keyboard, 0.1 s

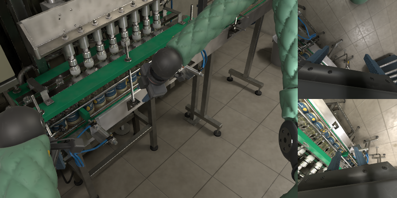R -56 659 721, -39 85 34, 31 47 -82, 42. L -252 581 321, 0 100 0, 0 0 -100, 110. Camera 1770, -4 69 72, 100 5 0

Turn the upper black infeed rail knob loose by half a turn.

R> a19 f7 s12 i3 q2 j2
